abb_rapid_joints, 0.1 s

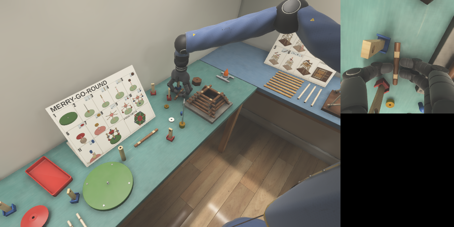R joints 104 -6 -128 64 -59 29 -57, 903 153 10, 0 0 -100, -76 -65 0, 13, tips 0 -21 159, 15 15 160, -15 15 161. Torso joints 568. Base. Camera 81 534 783, 64 -25 -72, -35 -94 1
MoveAbsJ [104.4,-6.3,-127.9,63.6,-59.3,29.4,-57.4], vmax, fine, tool0;
g_MoveTo 13.1;
Set_thumb [0.0,-20.6,159.1];
Set_index [15.2,15.0,160.5];
Set_middle [-15.2,14.9,160.6];
Set_torso [568.0];
Set_base [0.0,0.0,0.0];

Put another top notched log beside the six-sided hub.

MoveAbsJ [106.2,-6.0,-127.2,64.1,-60.4,30.6,-57.6], vmax, fine, tool0;
g_MoveTo 32.0;
Set_thumb [0.0,-27.6,159.1];
Set_index [15.2,26.3,160.5];
Set_middle [-15.2,26.3,160.6];
Set_base [0.0,-0.1,0.0];
